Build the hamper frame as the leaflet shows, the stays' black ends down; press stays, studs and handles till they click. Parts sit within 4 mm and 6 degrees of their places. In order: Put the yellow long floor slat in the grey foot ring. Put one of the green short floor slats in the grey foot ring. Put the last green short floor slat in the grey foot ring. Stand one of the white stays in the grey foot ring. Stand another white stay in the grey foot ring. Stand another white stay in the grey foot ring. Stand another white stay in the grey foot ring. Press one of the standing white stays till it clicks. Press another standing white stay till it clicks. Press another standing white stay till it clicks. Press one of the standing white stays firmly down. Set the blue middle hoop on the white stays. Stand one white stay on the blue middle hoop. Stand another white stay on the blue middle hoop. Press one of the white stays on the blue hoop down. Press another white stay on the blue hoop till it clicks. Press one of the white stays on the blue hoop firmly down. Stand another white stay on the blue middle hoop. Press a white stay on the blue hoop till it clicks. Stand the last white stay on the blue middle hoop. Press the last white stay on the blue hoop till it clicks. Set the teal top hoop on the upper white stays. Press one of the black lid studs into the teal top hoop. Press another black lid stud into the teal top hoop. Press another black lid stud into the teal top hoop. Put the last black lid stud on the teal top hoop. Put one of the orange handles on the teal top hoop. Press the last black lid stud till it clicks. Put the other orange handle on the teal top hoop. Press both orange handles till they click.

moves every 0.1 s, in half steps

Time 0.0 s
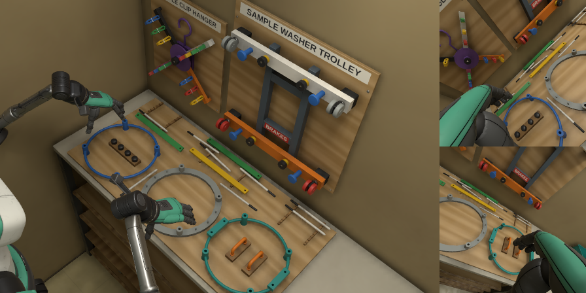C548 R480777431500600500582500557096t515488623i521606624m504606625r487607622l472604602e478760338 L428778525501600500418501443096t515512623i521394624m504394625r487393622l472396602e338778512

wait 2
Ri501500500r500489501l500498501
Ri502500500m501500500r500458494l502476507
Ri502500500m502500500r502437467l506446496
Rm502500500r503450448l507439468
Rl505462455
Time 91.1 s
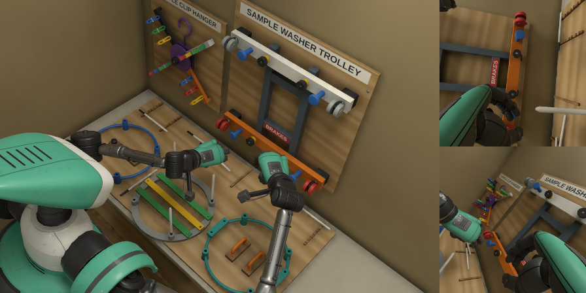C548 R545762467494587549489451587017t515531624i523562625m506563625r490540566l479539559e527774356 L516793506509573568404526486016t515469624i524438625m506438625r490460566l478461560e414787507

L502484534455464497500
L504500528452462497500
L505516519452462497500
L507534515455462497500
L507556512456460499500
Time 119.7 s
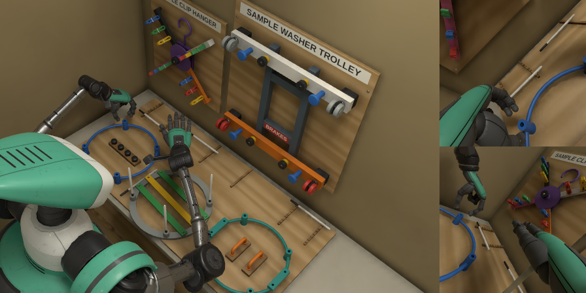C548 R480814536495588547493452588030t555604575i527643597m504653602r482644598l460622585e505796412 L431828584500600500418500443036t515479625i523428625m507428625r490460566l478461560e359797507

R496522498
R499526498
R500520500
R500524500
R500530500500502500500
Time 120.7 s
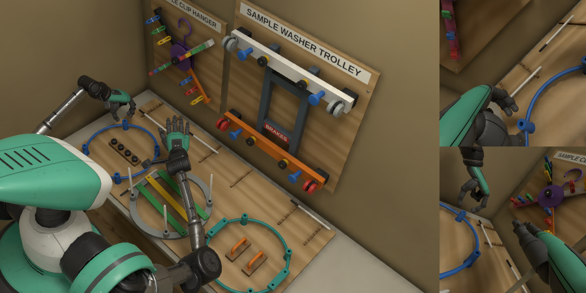C548 R479818536497588548492452587030t555604575i527643597m504653602r482644598l460622585e504798411 L431828583500600501418501443036t515479625i523428625m507428625r490460566l478461560e359797507

R504504502
R500468500500500500500
R489448496
R473446478
R440464450
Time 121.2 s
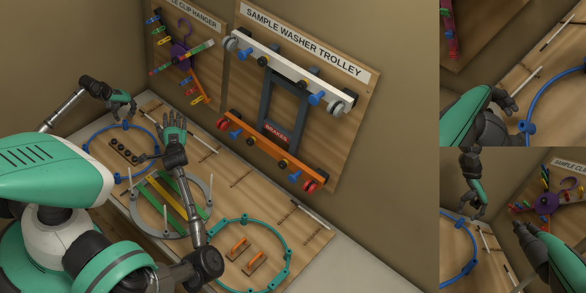C548 R475809533497588548492452587030t555604575i527643597m504653602r482644598l460622585e505797411 L431828584500600500418500443036t515479625i523428625m507428625r490460566l478461560e359797507

R413476428e492530471
R404480420e488532471
R405476417500500503500e483530478
R409474416498500504500e480526485
R415478421
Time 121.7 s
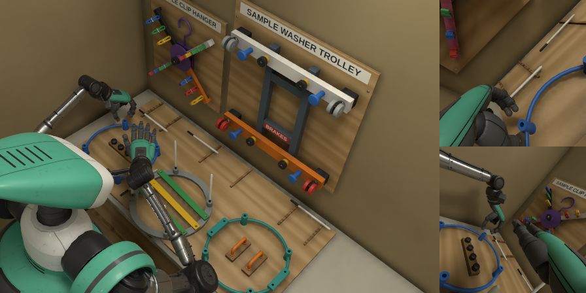C548 R450802511496587549494451587030t555604575i527643597m504653602r482644598l460622585e501806404 L431828584500600500418500443036t515479625i523428625m507428625r490460566l478461560e359797507

R440500443
R467524468
R486538486
R496542495
R500542500
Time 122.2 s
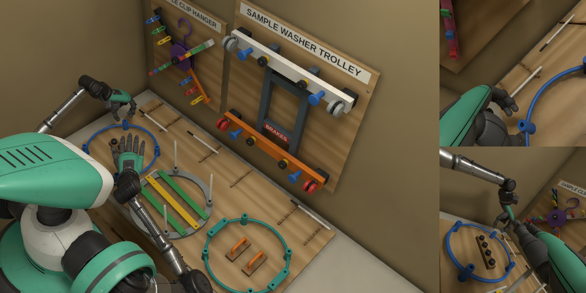C548 R444809505496588548493452587030t555604575i527643597m504653602r482644598l460622585e498811399 L431828584500600500418500443036t515479625i523428625m507428625r490460566l478461560e359797507

R500538500
R499524498
hold
hold
hold
R500510500498500501500
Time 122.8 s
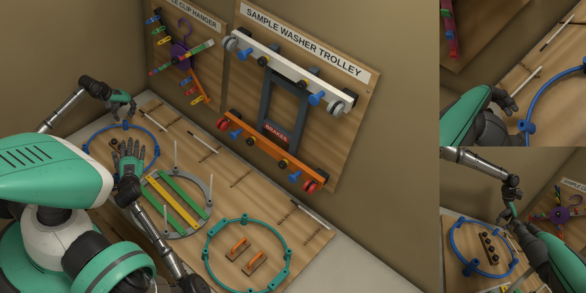C548 R444814505496588548493452587030t555604575i527643597m504653602r482644598l460622585e497812397 L431828584500600500418500443036t515479625i523428625m507428625r490460566l478461560e359797507

R500522500
R500526500
R499522498
R500522497
R502530499
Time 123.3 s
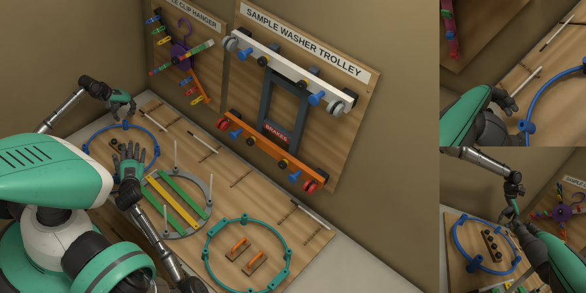C548 R444817505495588548493452588030t555604575i527643597m504653602r482644598l460622585e496813395 L431828584500600500418500443036t515479625i523428625m507428625r490460566l478461560e359797507

R502538499
R502546499e499508483
R500548500
R500500503500500500500
hold
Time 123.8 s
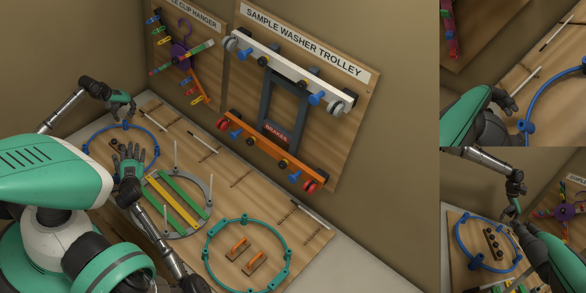C548 R444817505495589545492455589030t555604575i527643597m504653602r482644598l460622585e498812397 L431828584500600500418500443036t515479625i523428625m507428625r490460566l478461560e359797507

hold
hold
R502504499
L500500500
R500494497
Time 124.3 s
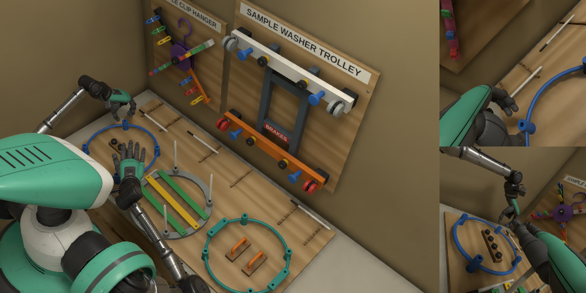C548 R444817505495588547493453588030t555604575i527643597m504653602r482644598l460622585e497813396 L431828584500600500418500443036t515479625i523428625m507428625r490460566l478461560e359797507

R501482494503502500500
R501482494
hold
hold
hold
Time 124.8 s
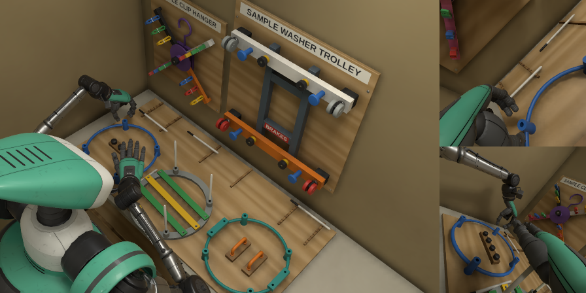C548 R444814504495588548494452587030t555604575i527643597m504653602r482644598l460622585e497813396 L431828584500600500418500443036t515479625i523428625m507428625r490460566l478461560e359797507

R500510503
R500520503
R498522501
R500520500
R502526499
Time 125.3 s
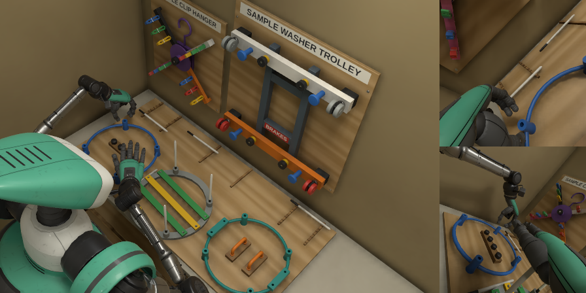C548 R444817505495588548493452587030t555604575i527643597m504653602r482644598l460622585e497813395 L431828584500600500418500443036t515479625i523428625m507428625r490460566l478461560e359797507

R502534499
R502542499
R502548499
R500548500
R501502504500500500500
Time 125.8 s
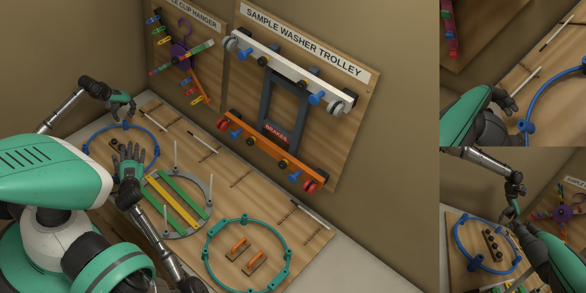C548 R444817504495589546492453588030t555604575i527643597m504653602r482644598l460622585e497813396 L431828583500600501418501443036t515479625i523428625m507428625r490460566l478461560e359797507

hold
R501504504
hold
hold
R500490500
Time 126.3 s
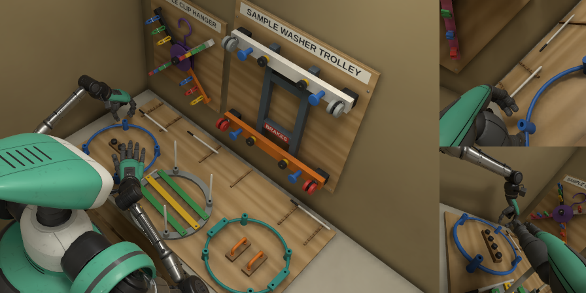C548 R444817505495588547492453588030t555604575i527643597m504653602r482644598l460622585e497813396 L431828584500600500418500443036t515479625i523428625m507428625r490460566l478461560e359797507

R499480498
R499482498504500502500
hold
hold
R500498500
R500500500
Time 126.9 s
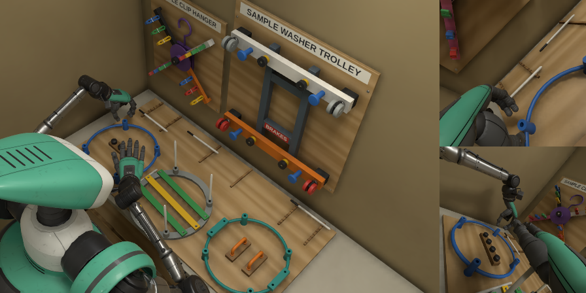C548 R444814505494587548493451587030t555604575i527643597m504653602r482644598l460622585e497813396 L431828584500600500418500443036t515479625i523428625m507428625r490460566l478461560e359797507

R502510499
R500522497499502498500
R499526498
R500524500
R500530500
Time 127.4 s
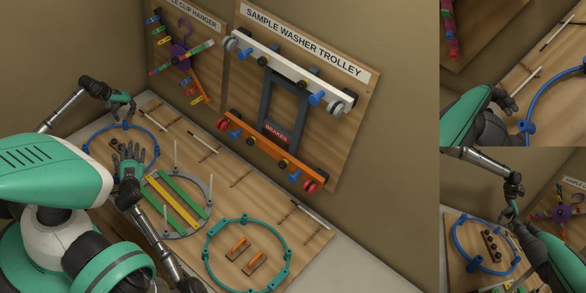C548 R444817505495588548493452587030t555604575i527643597m504653602r482644598l460622585e496814395 L431828584500600500418500443036t515479625i523428625m507428625r490460566l478461560e359797507

R502538499
R502546499
R502554499
R503556500
R501502504500500500500
